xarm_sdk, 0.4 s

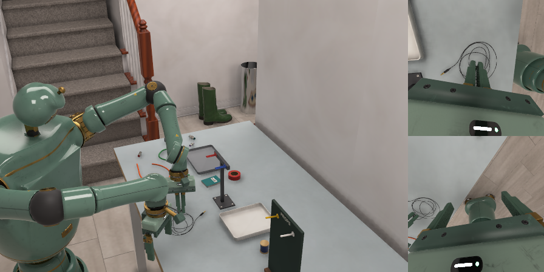R 563 -52 135, 0 0 -100, 0 -100 0, 110. L 521 197 69, 11 -24 -97, -90 -44 0, 5. Camera 1071 -931 1040, -33 82 -47, 93 36 -3
right.set_servo_cartesian([563.0, -52.2, 135.1, 180.0, 0.1, 0.0])
right.set_gripper_position(850)
left.set_servo_cartesian([521.0, 196.9, 68.6, 179.8, -15.2, -63.7])
left.set_gripper_position(37)

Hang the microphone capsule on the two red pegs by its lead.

right.set_servo_cartesian([562.9, -52.1, 135.2, 180.0, 0.0, 0.0])
left.set_servo_cartesian([521.9, 222.1, 115.5, 179.6, -28.3, -39.0])
